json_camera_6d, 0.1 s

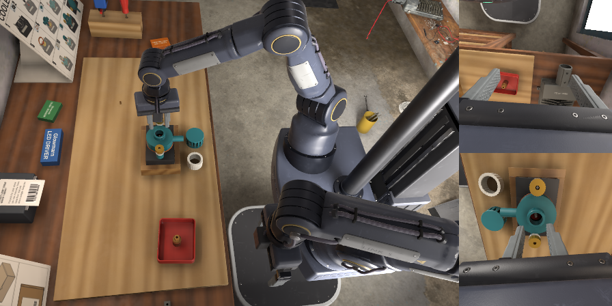R -202 -85 1034, -12 52 85, -97 14 -22, 34. L 80 200 734, -12 52 84, 12 85 -51, 110. Base. Camera 1013, 12 -52 -84
{"right": {"position": [-0.202, -0.085, 1.034], "rotation": [0.232, 0.845, -0.482, -0.965, 0.140, -0.220], "gripper": 0.034}, "left": {"position": [0.080, 0.200, 0.734], "rotation": [0.985, -0.037, 0.166, 0.118, 0.852, -0.509], "gripper": 0.110}, "base": [0.000, 0.000, 0.000]}

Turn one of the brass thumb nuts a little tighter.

{"right": {"position": [-0.205, -0.099, 1.045], "rotation": [0.664, 0.678, -0.315, -0.737, 0.525, -0.424], "gripper": 0.034}, "left": {"position": [0.080, 0.200, 0.734], "rotation": [0.986, -0.037, 0.165, 0.118, 0.851, -0.511], "gripper": 0.110}, "base": [0.000, 0.000, 0.000]}
